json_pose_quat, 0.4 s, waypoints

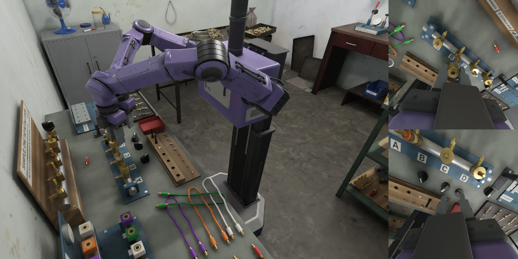R 509 -102 972, 0 0 -100, 60 -80 0, 30. L 574 42 1017, 0 0 -100, 49 -87 0, 27. Base. Camera 634 740 1548, -37 -70 -61, -88 48 -1
{"right": {"position": [0.509, -0.102, 0.972], "rotation": [0.000, -0.950, -0.313, -0.002], "gripper": 0.030}, "left": {"position": [0.574, 0.042, 1.017], "rotation": [0.002, -0.968, -0.251, 0.002], "gripper": 0.027}, "base": [0.000, 0.000, 0.000]}

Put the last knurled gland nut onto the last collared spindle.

{"right": {"position": [0.486, -0.141, 0.911], "rotation": [0.001, -0.883, -0.468, 0.000]}, "left": {"position": [0.583, 0.029, 1.016], "rotation": [-0.001, -0.974, -0.225, -0.001], "gripper": 0.000}}
